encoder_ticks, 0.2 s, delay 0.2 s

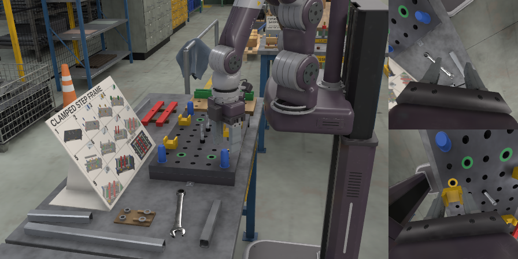R joints -59 27 21 102 0 30 149, 254 138 105, 0 0 -100, 100 0 0, 41. L joints 48 -2 25 127 0 30 0, 229 379 172, 0 -1 -100, -75 66 0, 55. Torso joints 722. Base. Camera 87 1341 643, 21 -89 -40, -98 -21 -3
1375,2354,2290,3204,2048,2394,3748,41,2596,2029,2333,3493,2051,2389,2049,55,722,0,0,2048

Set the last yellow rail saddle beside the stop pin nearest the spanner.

1369,2391,2301,3180,2054,2365,3749,32,2597,2029,2333,3493,2052,2389,2048,55,722,0,0,2048
